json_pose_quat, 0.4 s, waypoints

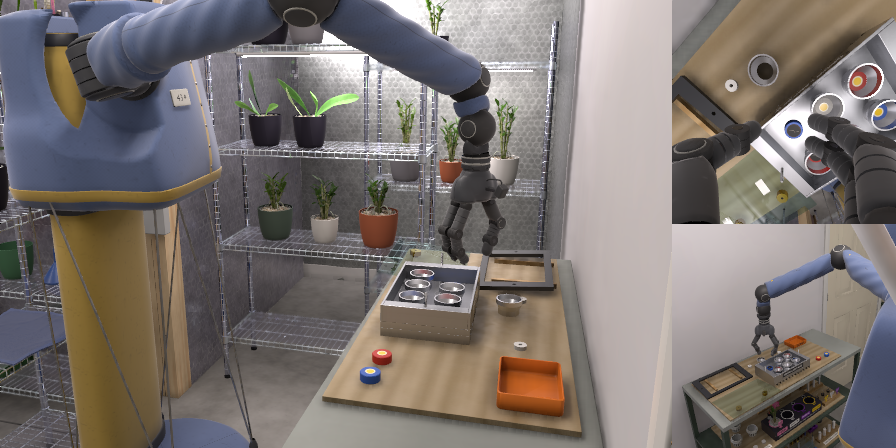R 871 -169 141, 1 0 -100, -74 -67 -1, 54, tips 0 -39 177, 15 38 178, -15 38 178. Base. Camera 870 -1510 551, -21 94 -26, 98 22 -1
{"arm": {"position": [0.871, -0.169, 0.141], "rotation": [0.003, -0.913, 0.408, -0.006], "gripper": 0.054, "thumb": [0.000, -0.039, 0.177], "index": [0.015, 0.038, 0.178], "middle": [-0.015, 0.038, 0.178]}, "base": [0.000, 0.000, 0.000]}

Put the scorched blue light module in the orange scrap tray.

{"arm": {"position": [0.836, -0.157, 0.129], "rotation": [0.002, -0.913, 0.408, -0.001], "index": [0.015, 0.037, 0.178]}, "base": [0.000, 0.000, -0.001]}
